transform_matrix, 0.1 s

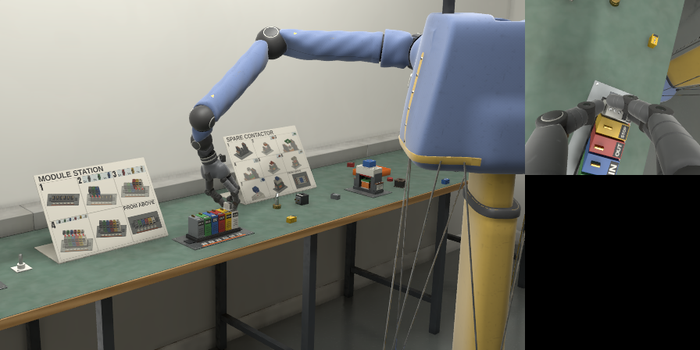R 785 -101 112, -32 -24 -92, -86 48 17, 21, tips 0 -25 175, 15 0 167, -15 37 180. Base. Camera 532 2335 853, 5 -97 -25, -100 -5 1
matrix: -0.394 -0.862 -0.318 0.785 -0.846 0.476 -0.241 -0.101 0.359 0.174 -0.917 0.112; gripper: 0.021; thumb: 0.000 -0.025 0.175; index: 0.015 0.000 0.167; middle: -0.015 0.037 0.180
base: 0.000 0.000 0.000

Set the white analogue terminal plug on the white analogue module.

matrix: -0.394 -0.863 -0.317 0.785 -0.847 0.475 -0.240 -0.100 0.357 0.174 -0.918 0.110; gripper: 0.066; thumb: 0.000 -0.041 0.177; index: 0.015 0.053 0.177; middle: -0.015 0.047 0.178
